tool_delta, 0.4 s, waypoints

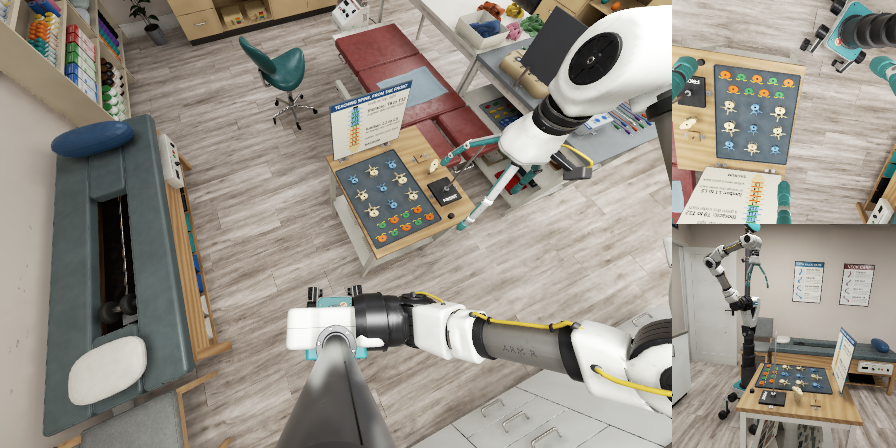R 312 450 261, 0 100 0, -100 0 -3, 175, tips 0 -96 200, 83 48 200, -83 48 200. Base. Head -2 68. Camera 1893, -1 93 37, 100 1 0

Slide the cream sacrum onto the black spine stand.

R498500501500501500500 B557518500
